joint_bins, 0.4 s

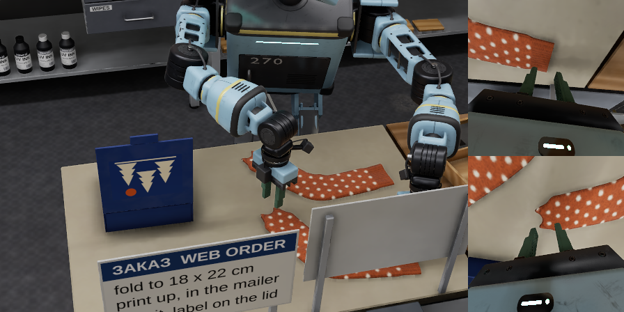R joints 132 6 -102 60 -77 85 -79, 624 -34 65, 1 0 -100, 76 65 1, 35. L joints 126 23 -94 39 -92 77 -157, 752 299 65, 25 2 -97, -10 100 0, 35. Torso joints 317. Base. Camera 1944 -115 1293, -77 -1 -64, -3 100 2

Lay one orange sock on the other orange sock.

120 129 125 133 122 119 132 80 119 126 127 125 126 119 128 82 128 128 128 128
